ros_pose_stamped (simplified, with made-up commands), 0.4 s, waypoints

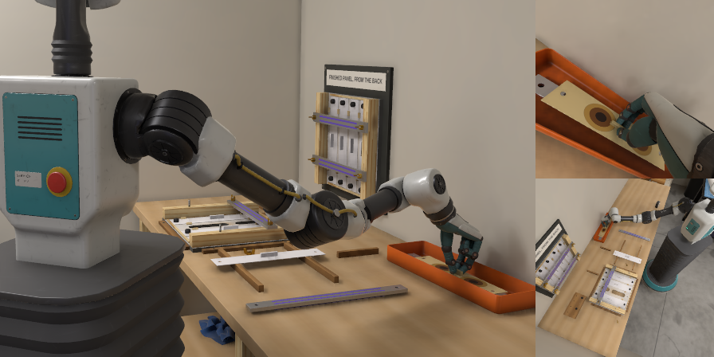R 561 -615 34, 0 0 -100, 65 -76 0, 2, tips 15 39 124, 24 55 126, 6 56 125, -10 43 56, -22 42 51. Base. Camera -1005 -688 509, 93 31 -18, 32 -95 1
pose: {position: {x: 0.5608, y: -0.6152, z: 0.0337}, orientation: {x: 0.938, y: 0.346, z: 0.001, w: 0.001}}
gripper: {position: 0.0015}
thumb: {thumb_x: 0.0152, thumb_y: 0.0389, thumb_z: 0.1244}
index: {index_x: 0.0241, index_y: 0.0553, index_z: 0.1255}
middle: {middle_x: 0.0064, middle_y: 0.0556, middle_z: 0.1251}
ring: {ring_x: -0.0101, ring_y: 0.0431, ring_z: 0.0560}
little: {little_x: -0.0217, little_y: 0.0416, little_z: 0.0514}
base: {forward: 0.0000, left: 0.0000, turn_left: 0.000}

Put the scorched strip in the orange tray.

pose: {position: {x: 0.5607, y: -0.6154, z: 0.0325}, orientation: {x: 0.938, y: 0.345, z: 0.004, w: 0.001}}
gripper: {position: 0.0063}
thumb: {thumb_x: 0.0151, thumb_y: 0.0354, thumb_z: 0.1245}
index: {index_x: 0.0244, index_y: 0.0583, index_z: 0.1254}
middle: {middle_x: 0.0060, middle_y: 0.0587, middle_z: 0.1254}
ring: {ring_x: -0.0102, ring_y: 0.0434, ring_z: 0.0557}
little: {little_x: -0.0210, little_y: 0.0408, little_z: 0.0523}
base: {forward: 0.0001, left: 0.0002, turn_left: 0.000}
